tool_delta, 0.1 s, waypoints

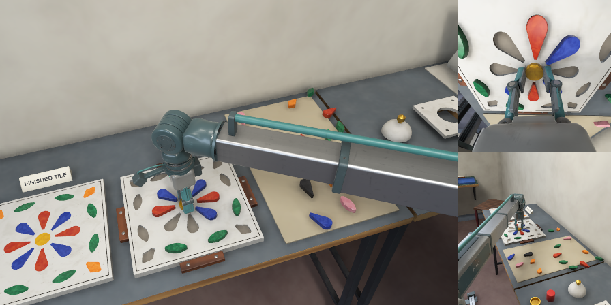R -136 748 595, 0 100 0, -37 0 93, 33. Base. Camera 780, -3 70 71, 100 4 0

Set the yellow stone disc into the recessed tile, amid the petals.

R500500500500500500507 B500500500
